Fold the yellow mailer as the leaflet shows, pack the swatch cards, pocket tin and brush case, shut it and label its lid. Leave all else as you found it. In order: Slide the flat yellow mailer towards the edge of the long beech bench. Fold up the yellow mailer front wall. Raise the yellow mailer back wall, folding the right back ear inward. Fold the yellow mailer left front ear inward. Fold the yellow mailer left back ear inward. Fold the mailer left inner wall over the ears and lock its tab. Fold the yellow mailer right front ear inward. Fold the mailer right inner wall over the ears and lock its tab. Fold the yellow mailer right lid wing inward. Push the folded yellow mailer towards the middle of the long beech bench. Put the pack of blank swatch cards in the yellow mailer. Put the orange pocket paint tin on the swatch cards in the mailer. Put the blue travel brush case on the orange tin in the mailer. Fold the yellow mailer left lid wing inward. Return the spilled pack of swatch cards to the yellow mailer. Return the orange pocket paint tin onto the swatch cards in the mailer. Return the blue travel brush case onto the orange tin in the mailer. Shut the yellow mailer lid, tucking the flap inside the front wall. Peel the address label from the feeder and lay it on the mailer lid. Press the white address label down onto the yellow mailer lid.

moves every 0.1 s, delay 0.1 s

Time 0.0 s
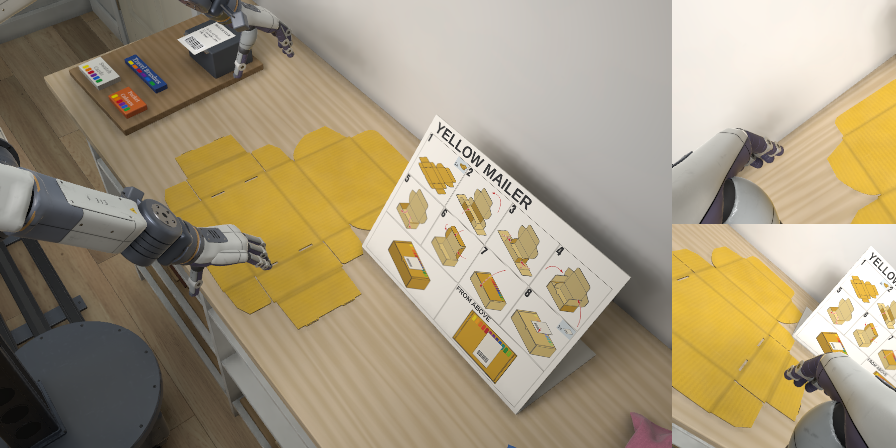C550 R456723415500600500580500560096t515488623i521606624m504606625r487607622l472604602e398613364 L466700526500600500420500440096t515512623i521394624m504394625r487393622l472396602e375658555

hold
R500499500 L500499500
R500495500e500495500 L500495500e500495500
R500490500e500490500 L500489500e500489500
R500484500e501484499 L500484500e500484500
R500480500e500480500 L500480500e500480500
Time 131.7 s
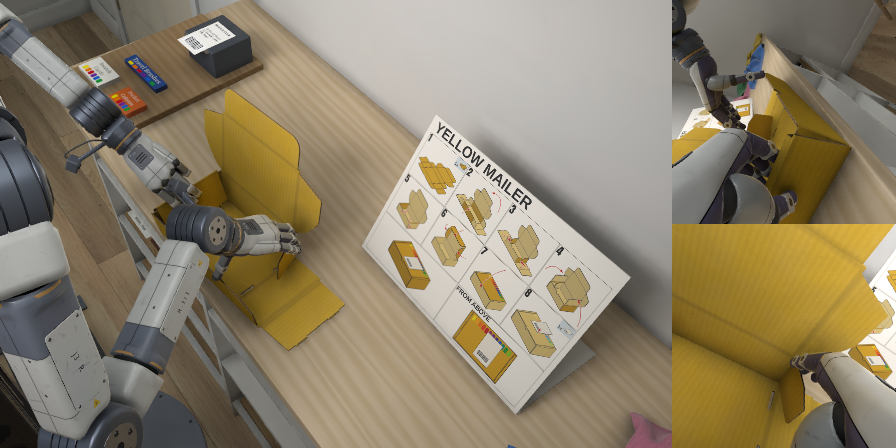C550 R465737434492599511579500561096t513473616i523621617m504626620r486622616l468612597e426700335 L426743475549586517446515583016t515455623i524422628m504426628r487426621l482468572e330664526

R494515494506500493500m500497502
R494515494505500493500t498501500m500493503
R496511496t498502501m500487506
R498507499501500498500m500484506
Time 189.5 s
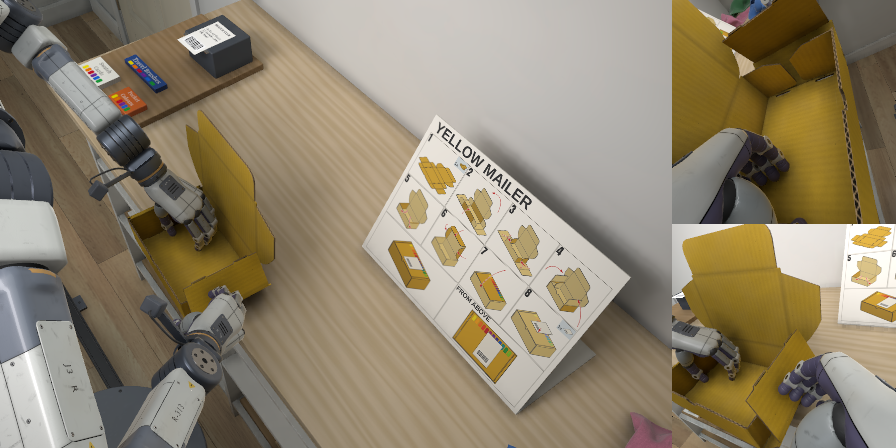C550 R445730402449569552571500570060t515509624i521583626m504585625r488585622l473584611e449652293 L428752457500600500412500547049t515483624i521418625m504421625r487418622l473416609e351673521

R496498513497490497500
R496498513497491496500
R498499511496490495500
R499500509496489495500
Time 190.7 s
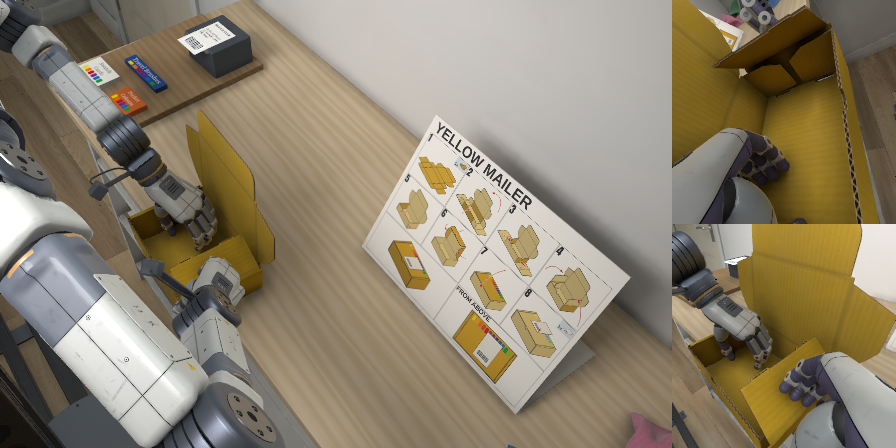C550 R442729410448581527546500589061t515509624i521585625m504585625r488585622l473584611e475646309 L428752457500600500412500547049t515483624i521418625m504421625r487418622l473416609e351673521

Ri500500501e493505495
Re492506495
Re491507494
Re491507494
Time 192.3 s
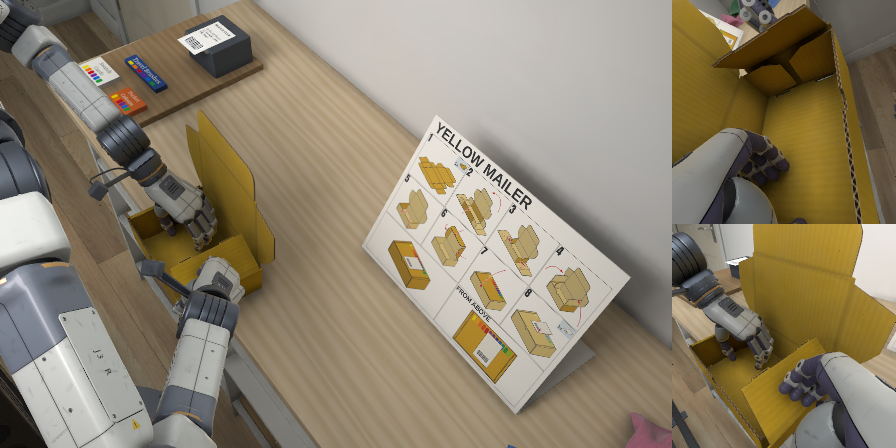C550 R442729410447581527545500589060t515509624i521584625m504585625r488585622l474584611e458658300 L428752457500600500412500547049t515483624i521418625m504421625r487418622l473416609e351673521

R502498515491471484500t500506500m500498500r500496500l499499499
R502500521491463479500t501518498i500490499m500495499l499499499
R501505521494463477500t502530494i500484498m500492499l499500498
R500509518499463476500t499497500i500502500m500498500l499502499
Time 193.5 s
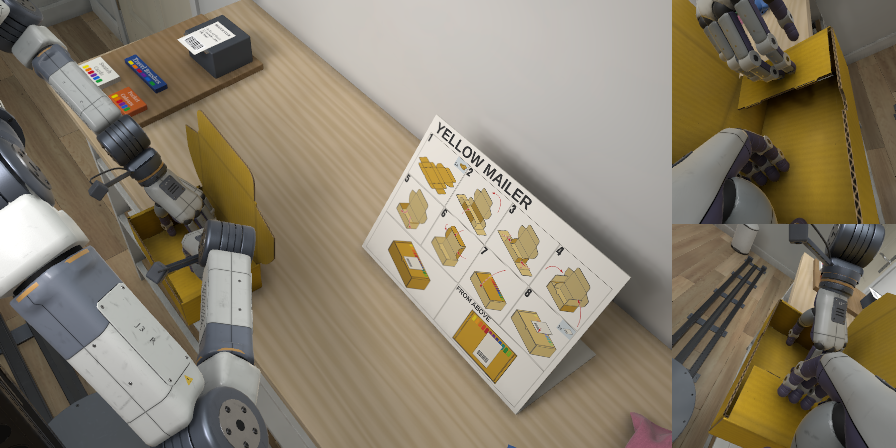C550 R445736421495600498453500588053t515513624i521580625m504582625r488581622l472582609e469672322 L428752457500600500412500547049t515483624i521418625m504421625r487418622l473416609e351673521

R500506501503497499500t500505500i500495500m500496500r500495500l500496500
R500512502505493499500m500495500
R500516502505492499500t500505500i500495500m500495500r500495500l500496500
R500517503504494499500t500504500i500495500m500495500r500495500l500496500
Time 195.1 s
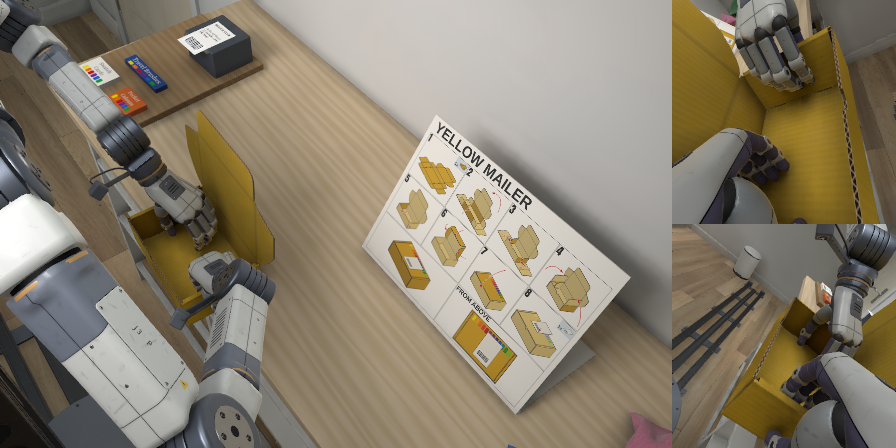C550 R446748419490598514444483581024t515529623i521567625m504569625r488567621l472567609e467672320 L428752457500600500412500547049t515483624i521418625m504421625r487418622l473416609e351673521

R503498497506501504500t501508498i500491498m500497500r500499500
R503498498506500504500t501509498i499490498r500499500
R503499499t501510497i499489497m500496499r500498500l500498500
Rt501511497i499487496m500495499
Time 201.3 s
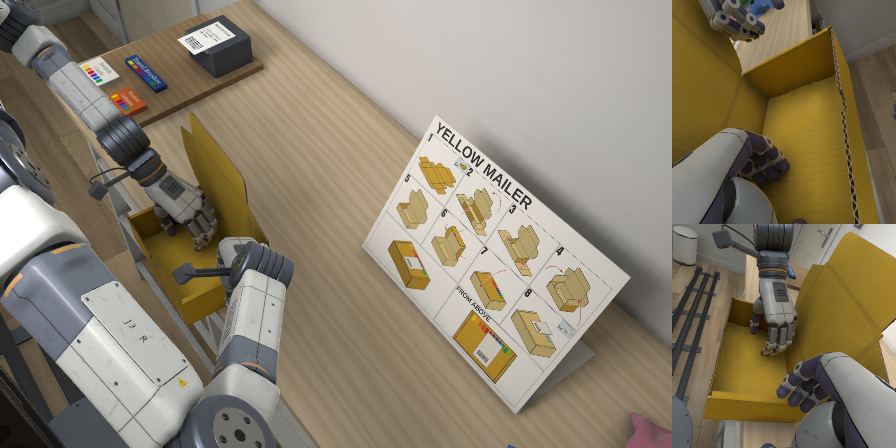C550 R458727411475597503486494599047t515516624i522578625m504577625r488578621l473580609e473655311 L428752457499600500412500548049t515483624i521418625m504421625r487418622l473416609e351673521

R528494489497525514500
R528494494498525512500
R528494502500526510500
R530495510503527508500
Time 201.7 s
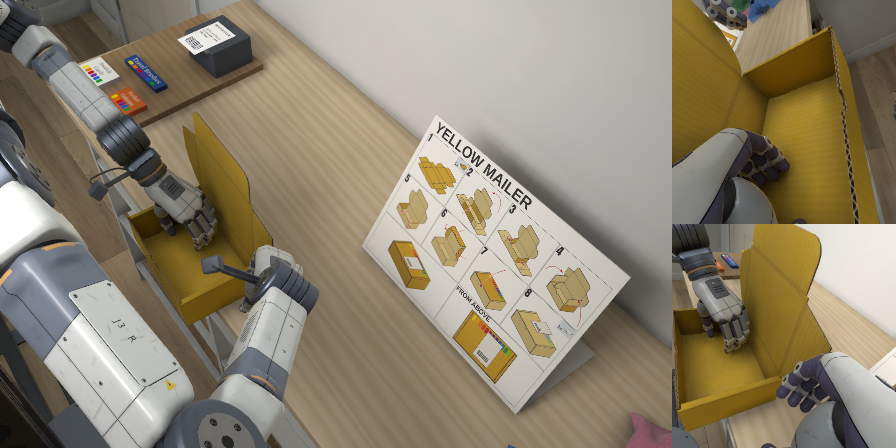C550 R468724408460591512523498597047t515516624i522578625m504577625r488578621l473580609e472647306 L428752457499600500412500548049t515483624i521418625m504421625r487418622l473416609e351673521

R530496516504528506500
R530496518504528505500
R529495520505528505500
R528496520505528505500
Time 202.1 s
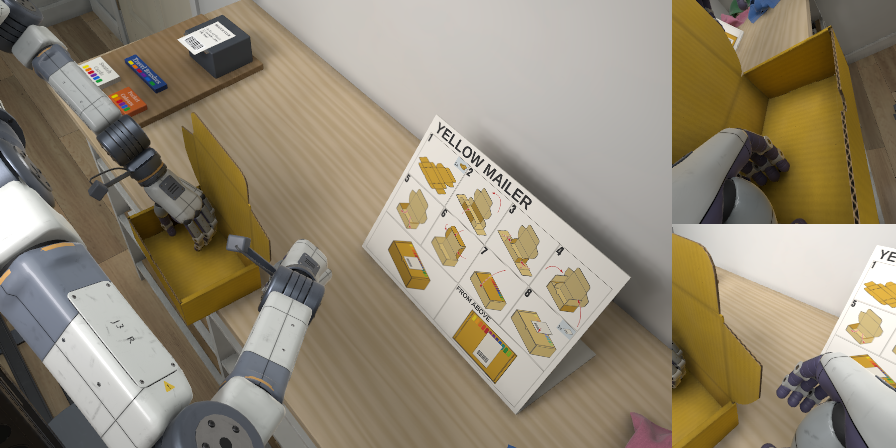C550 R480722414460586532558496581047t515516624i522578625m504577625r488578621l473580609e471647306 L428752457499600500412500548049t515483624i521418625m504421625r487418622l473416609e351673521

R520496526505525505500
R507497535504520504500
R492498532502514502500
R480499515
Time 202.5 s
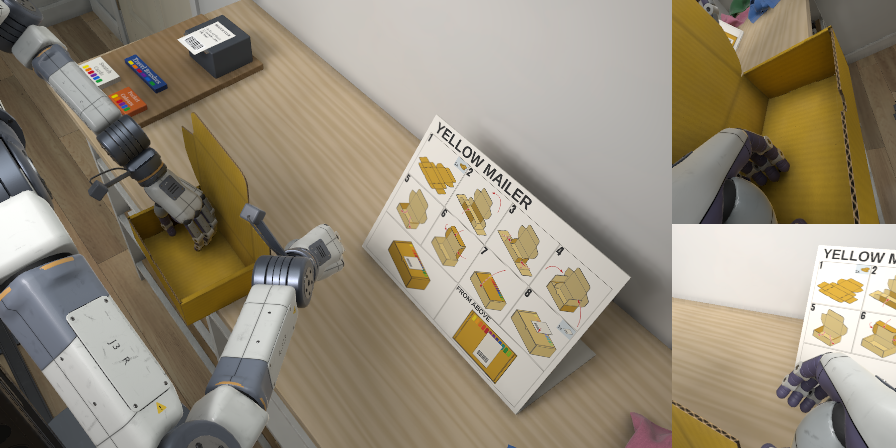C550 R486720427468581549581496559047t515516624i522578625m504577625r488578621l473580609e465662308 L428752457499600500412500548049t515484624i521418625m504422625r487418622l473416609e351673521

R474499497500503500500
R472499488
R471497490501500499500e483498486
R470496497501499498500e481504491
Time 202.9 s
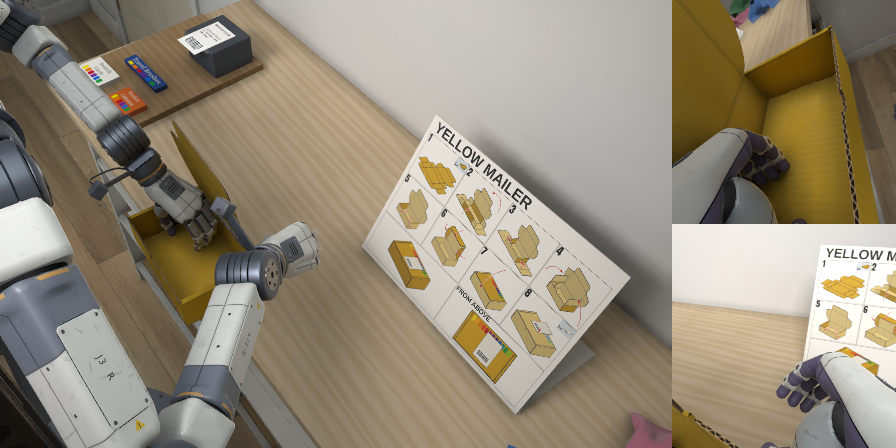C550 R476719425470581551584496555045t515517624i522578625m504577625r488578621l473580609e457669307 L428752457499600500412499548049t515484624i521418625m504422624r487418622l473416609e351673521

R471493506502499497500e478513498
R475491515503500496500t502497501e479521507
R482491517e485520510
R490495512501500499500t506495501e492513507
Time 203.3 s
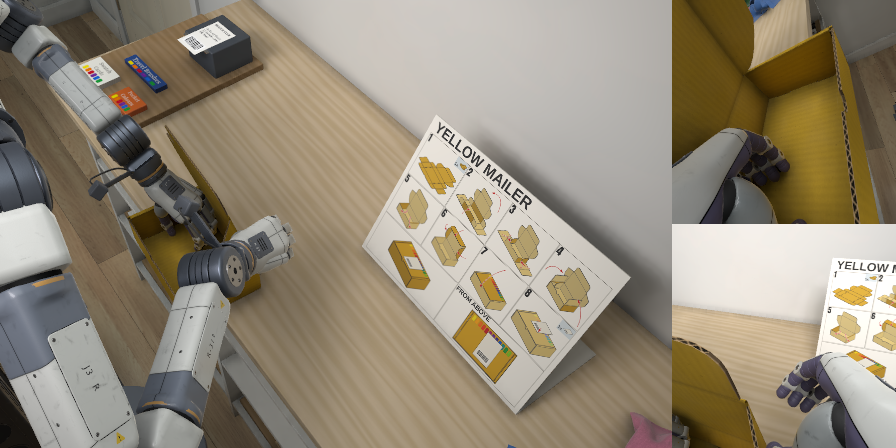C550 R466716428474581553583490555043t510519624i522578625m504577625r488578621l473580609e449673306 L428752457499600500412499548049t515484624i521419625m504422624r487418622l473416609e351673521

Rt508495501e497505503
Rt509495501
Rt509496501
hold
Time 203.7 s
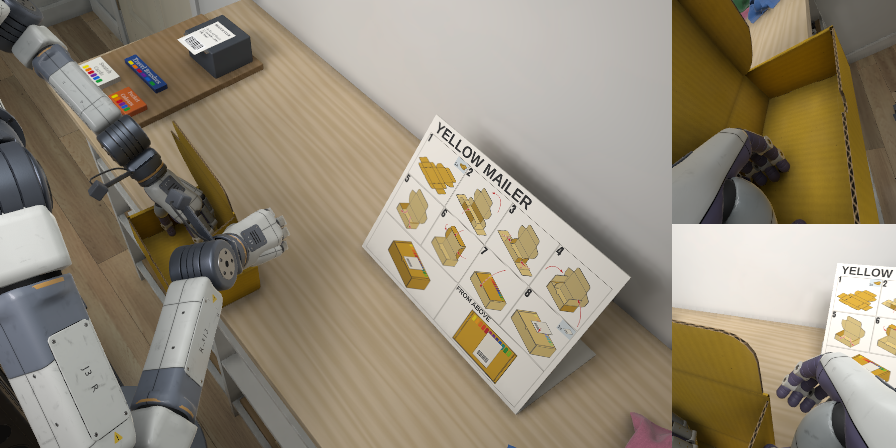C550 R464715429475581554583489555047t514516625i522578625m504577625r488578621l473580609e447676307 L428752457499600500412499548049t515484624i521419625m504422624r487418622l473416609e351673521

hold
hold
Rt504499500
R498501503t501505500i499495500m500496500r500495500l500495500
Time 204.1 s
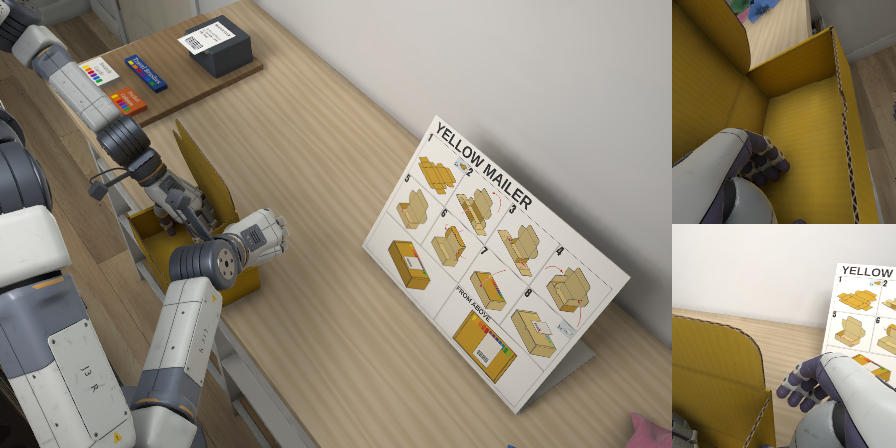C550 R464715429475580554583489555048t516515625i522578625m504577625r488578621l473580609e447676307 L428752457499600500412499548049t515484624i521419625m504422624r487418622l473416609e351673521

R491502503501501500500t499505499
R484503503501501499500t499506499m500495500r500495500l500495500
R484502505501501498500t500505500i500495500m500496500r500495500l500495500
R489501507m500496500r500495500l500495500
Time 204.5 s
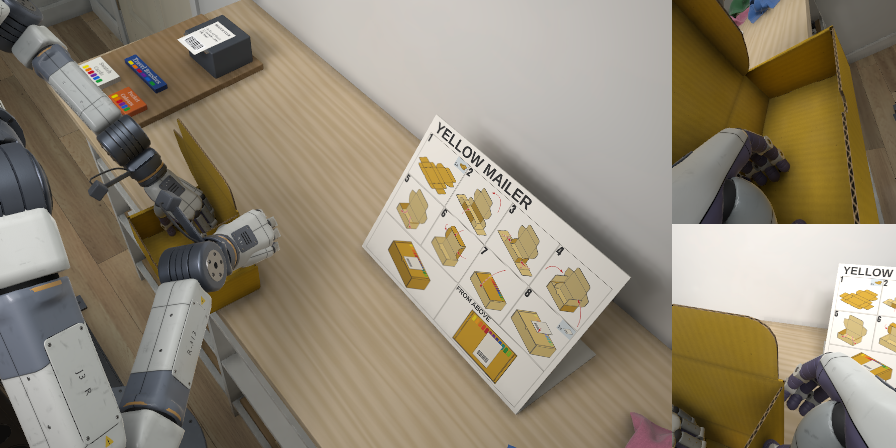C550 R460715430476580555583488554037t514521624i521573625m504573625r488573621l473575609e443678307 L428752457499600500412499548049t515484624i521419625m504422624r487418622l473416609e351673521

R494500507t502503500i500496500m500496500r500495500l500495500
R495500506501500500500t502504500i500501500m500495500r500495500l500495500
R496499506501499499500t502504500i500501500m500501500r500495500l500495500
R497498506501499499500t502504500r500495500l500495500
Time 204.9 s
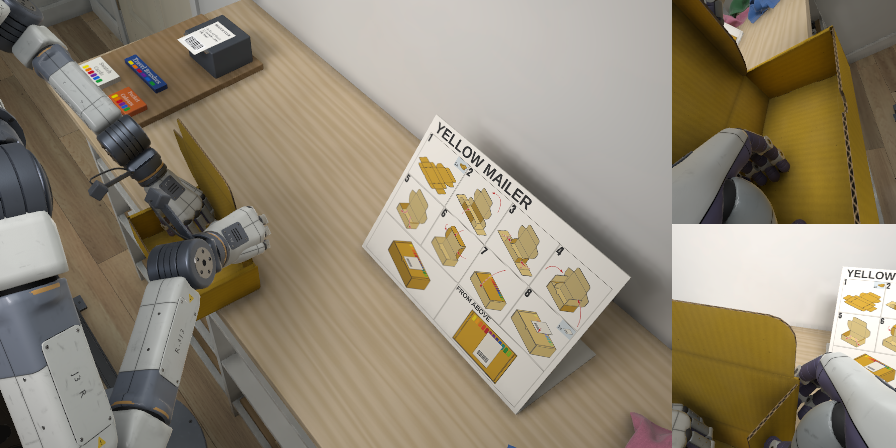C550 R458715431477580556583486554031t513524624i521571625m504569626r488566622l473568609e439681309 L428752457499600500412499548049t515484624i521419625m504422624r487418622l473416609e351673521

R499498506501500499500t503513497i500491498m500495498r500499500l500499500
R500498505t505527491i500483496m500490497
R500498505501500499500t507538483i499477493m501487496r500499500
R501498504t505530486r501492497
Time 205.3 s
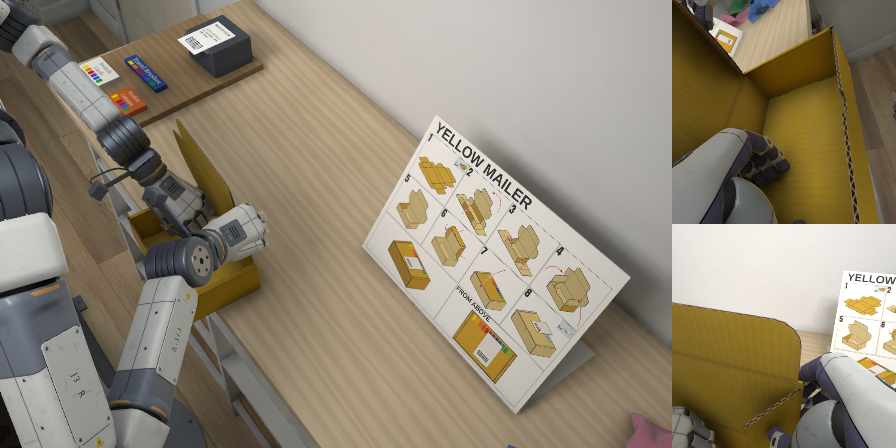C550 R458715432479580556583484553013t514538621i521565624m504566624r488564622l473566609e438682310 L428752457499600500412499548049t515484624i521419625m504422624r487418622l473416609e351673521

R501499503501499499500t503520490i499480492m501488496r500495498l500496500
R502498502501499499500t502516492i500480492m500488496r500496499l500495500
Ri500479492m500488496r500498500l500495500
R501499502501500499500t502519491i501479492m500488496l500496500
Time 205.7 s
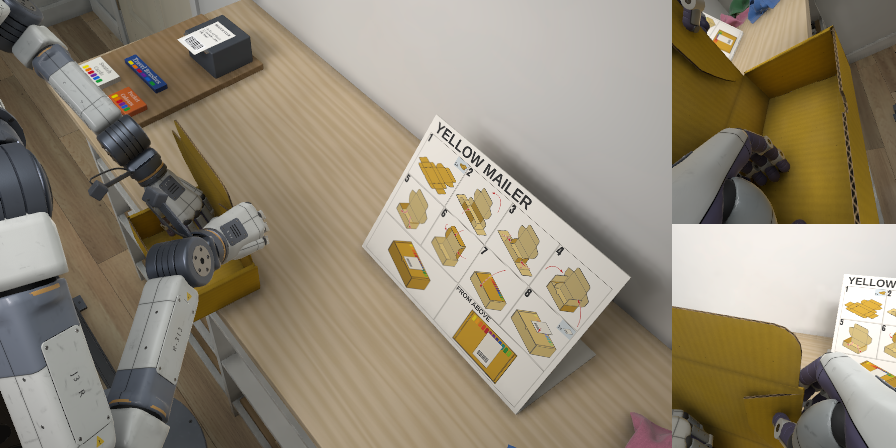C550 R458714433480580557583483554000t516545619i519560624m504560623r488560620l473562609e438683310 L428752457499600500412499548049t515484624i521419625m504422624r487418622l473416609e351673521

Ri501479491m501488495r500498500l500497500
Rt502521490i501478491m501487495l500497500
Rt501522489i497479491m501488495r500497499
hold
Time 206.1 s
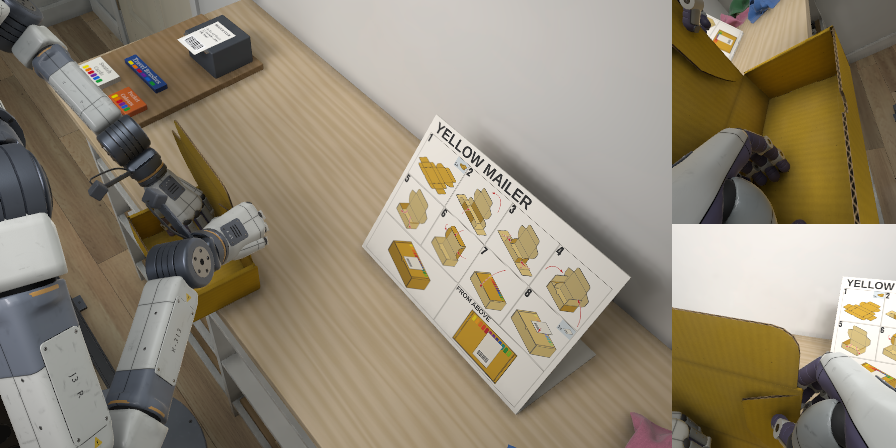C550 R459714433481579558583481553000t515544620i519559624m504559624r488558620l473558609e437683310 L428752457499600500412499548049t515484624i521419625m504422624r487418622l473416609e351673521

Rt502520490m500489495l500499500
Rt502522490 L501500501500500500500
hold
Rm501489495
Ri503479490
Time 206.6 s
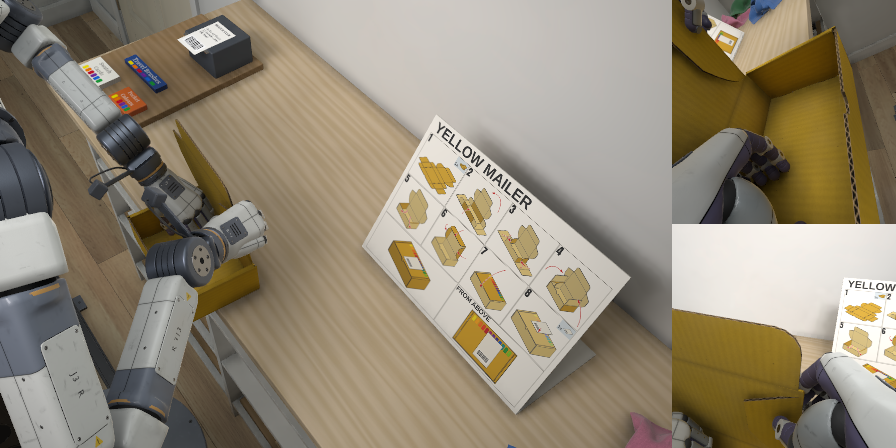C550 R458714434480579558582481553000t514544621i516558624m503558624r488557620l473557609e437683310 L428752457500600500412500548052t515486624i521419625m504420625r487418622l473416609e351673521

hold
L500500500500500500500
Rt499522489i495482492
hold
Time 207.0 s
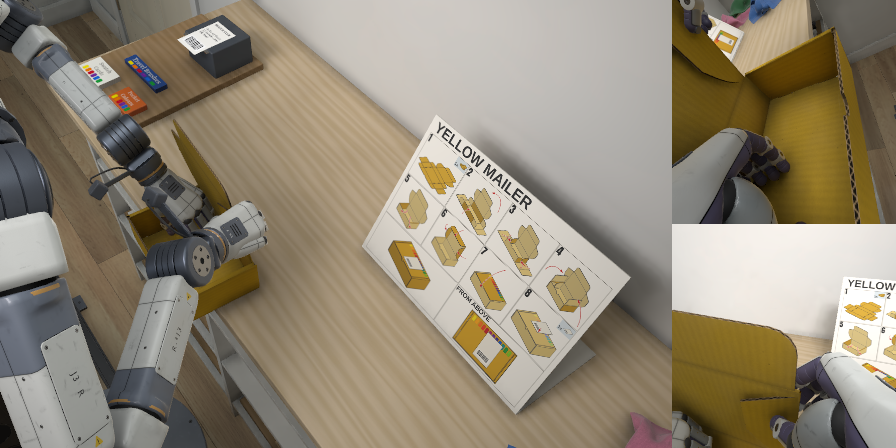C550 R459714433480579558583482553000t516543622i526557624m504557624r488556620l473557609e437683310 L428752457500600500412500548052t515486624i521419625m504420625r487418622l473416609e351673521

hold
Rt500519491i499483493m501489495l500498500
R501501500500500500500t501508497i502493498m500496498l500499500 Lt500501501l500499500
Rt501499500i502501500m500501500r500501500l500501500 Lt500502501i500498501m500498500r500499500
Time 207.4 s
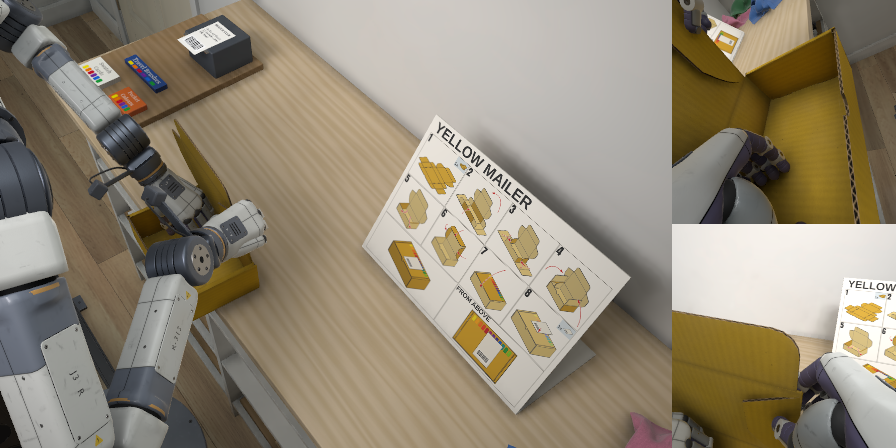C550 R458714434480579558582481553000t514543621i519558625m504558625r488556620l473556609e437683310 L428752457500600500412500548052t515486624i521419625m504419625r487418622l473416609e351673521

Rt501497500i502503500m500503500r500503500l500505500 Lt500503500i500498500l500498500
R504501502497500504500t500495500i501504500m500505500r500505500l500507500 Li500498500m500498500
R506501503495500508500t500480502i500516500m500514500r500514501l498517500 Lt500502500r500499500
R506500501496500506500t500463501i500526500m500529499r500528502l499524501 Lt500501500
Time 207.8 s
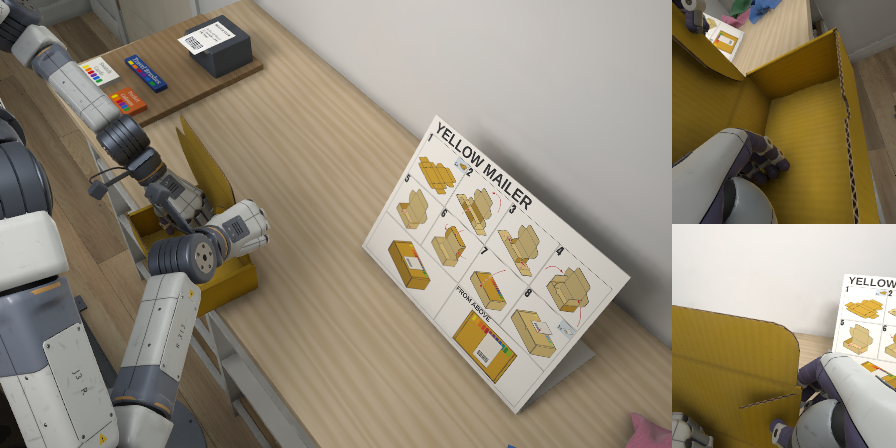C550 R459714434478580556583485554010t515538622i522563625m504563625r488560620l473562609e439683310 L428752457500600500412500548057t515489624i521417625m504417625r487417622l473414609e351673521

R502500498t501450499i499537499m500532500r500528503l499530498
R500500495t501459496i500523499m500524500
R500500493500500500500t500486499i500510499m500511500r500515500l501511497 Lm500499500
R501500492t500504501l501506497
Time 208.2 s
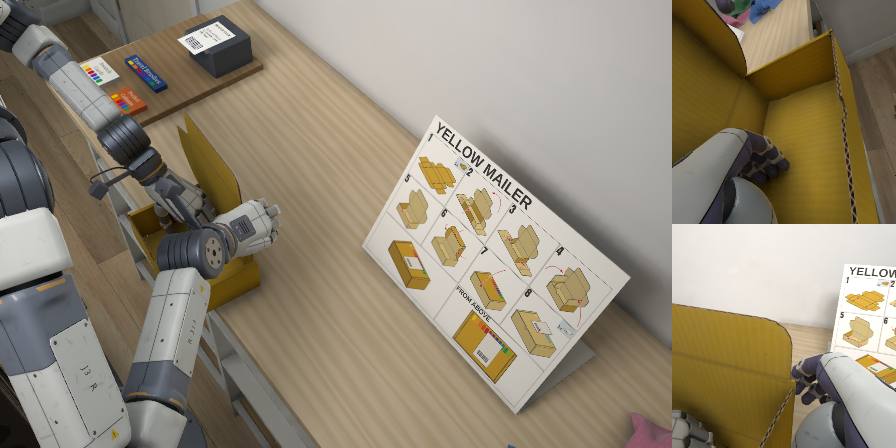C550 R460714433475580554584490554094t516488622i521598625m504596625r488589623l472593608e443681311 L428752457500600500412500548058t515490624i521417625m504417625r487416622l473414609e351673521

R502500492i500499501
R502501492r500502499
R502501492t500502501
R502501493 L499497499501500502500
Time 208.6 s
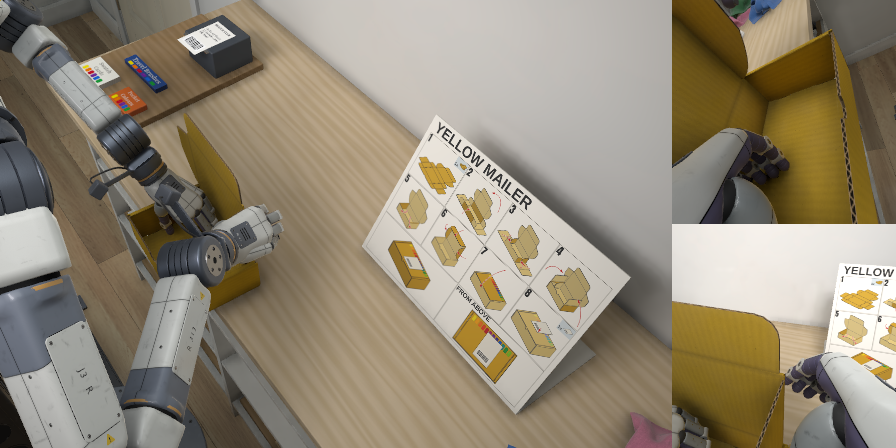C550 R461714430475580554584490554087t515496624i521597626m504597625r488597622l473595607e443678308 L428752457500600500412500548058t515490624i521417625m504417625r487416622l473414609e351673521

R503500494 L499495498501499501500
R505500492 L503495494500489500500
R507500489 L506497490500477499500
R510500482 L507497486500471499500
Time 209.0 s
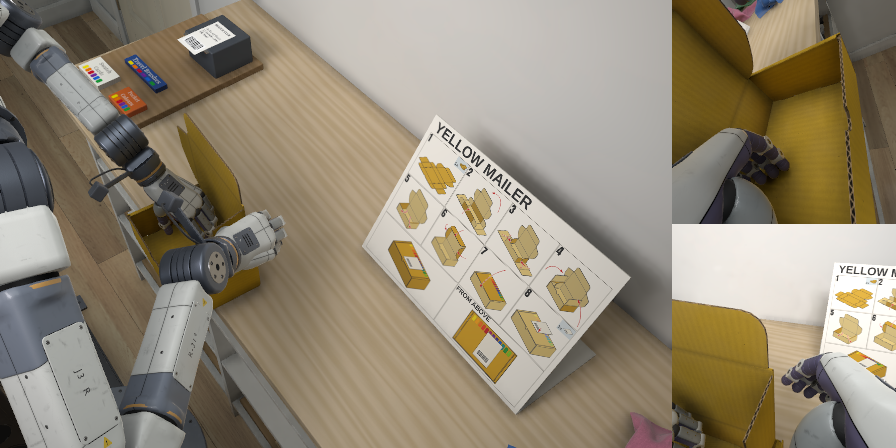C550 R462714427475580554584490554086t515496625i521597626m504597625r488598621l473595607e444675305 L429750456499600500408499539058t515490624i521417625m504417625r487416622l473414609e350675520

R513500476 L507497486500470499500
R512501470 L508498486501469499500e496531464
R510502469498500500500 L509498486501469499500
R514506476493500498500 L509498486501469499500
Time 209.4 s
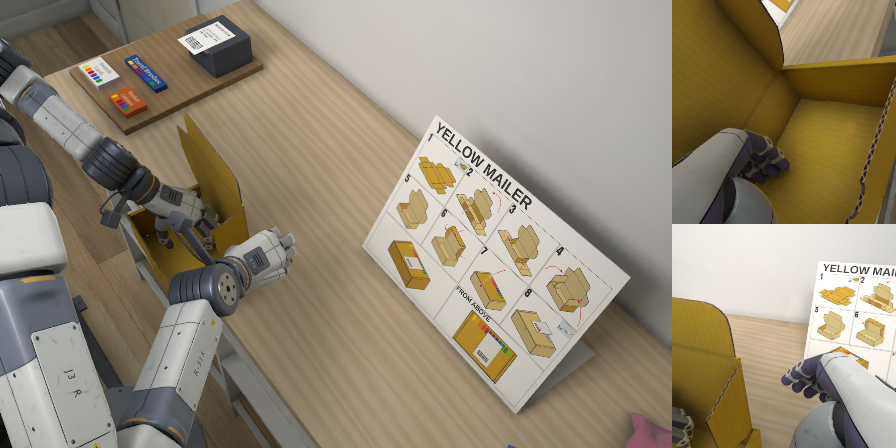C550 R467714416475580554584490554086t515496625i521597626m504597625r488598621l473595607e446664298 L432749450500600500400500497058t515490624i521417625m504417625r487416622l473414609e345688507

R521510487488499496500 L507498486500470499500
R526514500484499494500 L508498486500470499500
R528516508482499493500 L509499488501472500500e511519458
R528517513482499493500 L510499494501481500500
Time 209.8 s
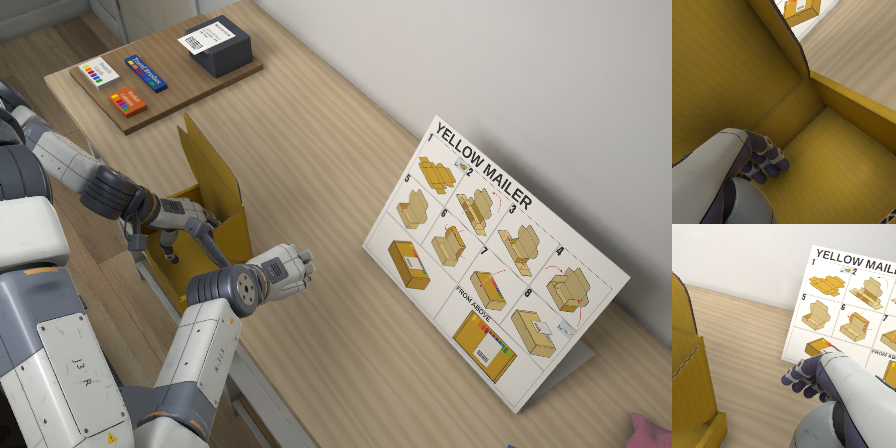C550 R476719412479590539583495556086t515496625i521597626m504597625r488598621l473595607e453658297 L435748444501600500410501456058t515490624i521417625m504417625r487416622l473414609e347699489

R526516512483499494500 L511500502
R515509509489499496500 L515500510
R505503504495500498500 L519500514
L526500518500500500500
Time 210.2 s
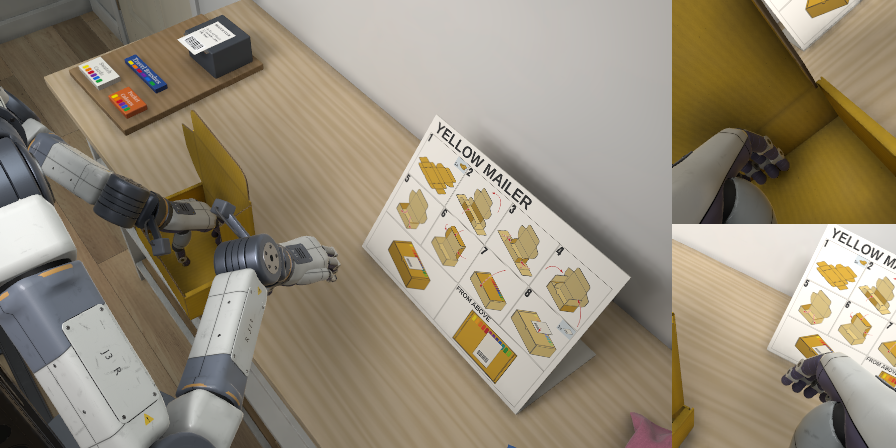C550 R485724415486597520582500558086t515496625i521597626m504597625r488598621l473595607e459668308 L440748446501600501416501446058t515490624i521417625m504417625r487416622l473414609e351702482

L532500521500499500500e523495507
L538500525e527493508
L540500528500499500500e527492507
L540500528500499500500e527492505
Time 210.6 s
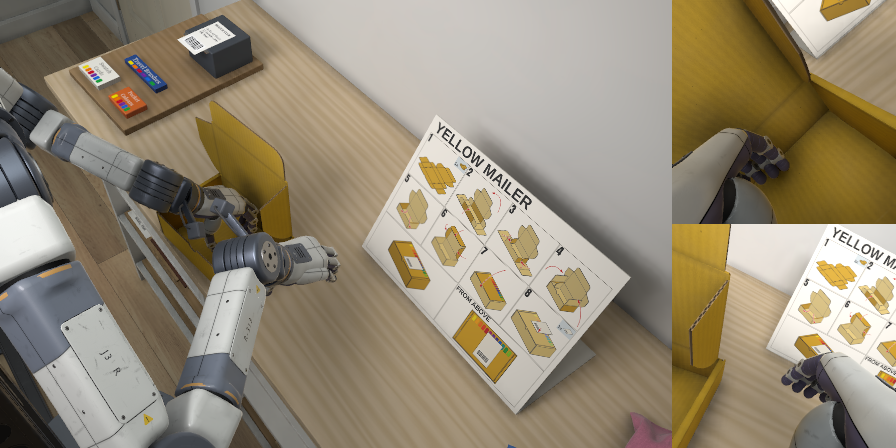C550 R484724415486597520582500557086t515496625i521597626m504597625r488598621l473595607e459668309 L454749455500600501417501445058t515490624i521417625m504417625r487416622l473414609e360700485

L538500526500498499500e527492504
L533500523
L526499518
L518499512
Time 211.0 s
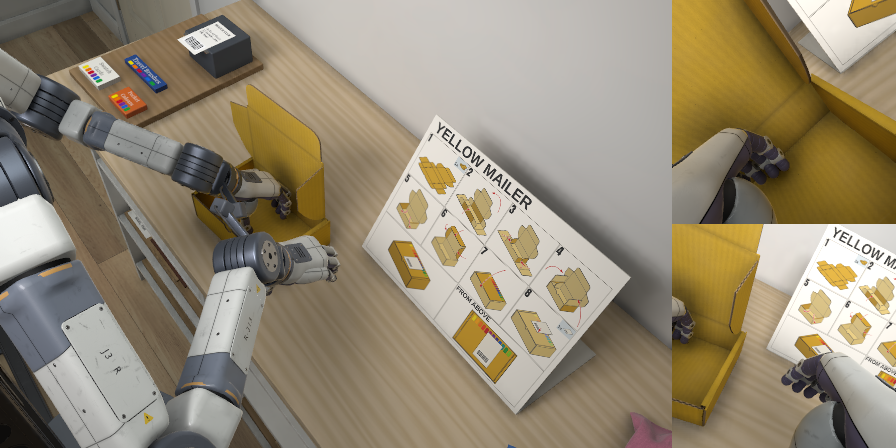C550 R484724415486597520582500557086t515496625i521597626m504597625r488598621l473595607e459668309 L468749465501600501418501443058t515490624i521417625m504417625r487416622l473414609e371696486

L510496507
L494478497
L480458489
L469448493e484498515
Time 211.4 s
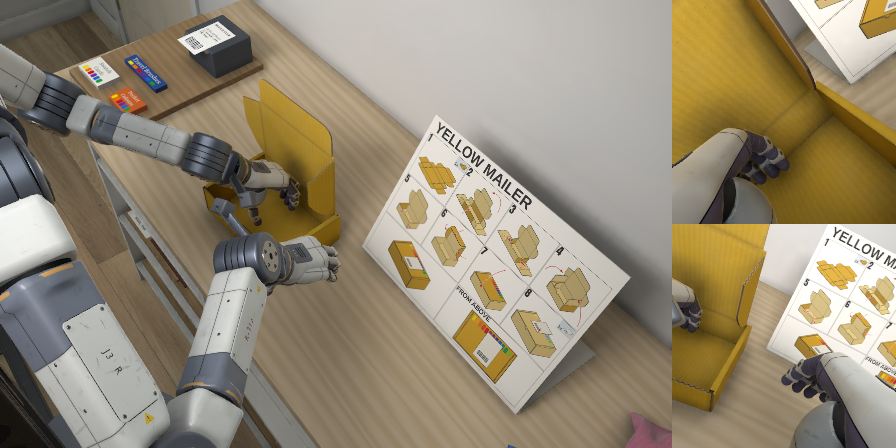C550 R485724415486597520582500557086t515496625i521597626m504597625r488598621l473595607e459668309 L470743467501600501418502443058t515490624i521417625m504417625r487416622l473414609e373695487

L464452506500500501500e480495522
L456466523499500502500e467493529
L453483531e457492529
L466494524e468494520
